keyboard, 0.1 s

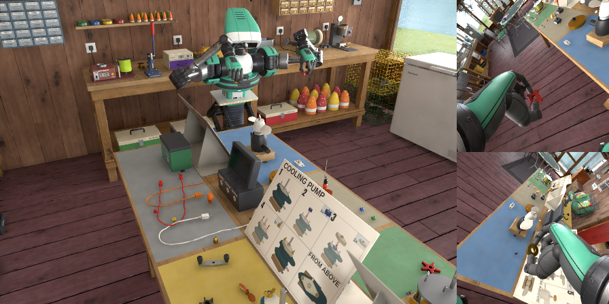R 37 526 1777, 0 100 0, 40 1 -92, 14, tips 17 26 107, 17 66 108, 6 44 63, -10 43 56, -22 41 51. L 422 530 1947, -1 100 1, -39 -1 92, 11, tips 19 -28 107, 18 -63 108, 6 -45 63, -10 -43 56, -22 -42 51. Base. Camera 1657, -1 46 89, 100 1 0

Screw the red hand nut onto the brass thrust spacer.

R> x14 L> x11 B 0 1 -0.1
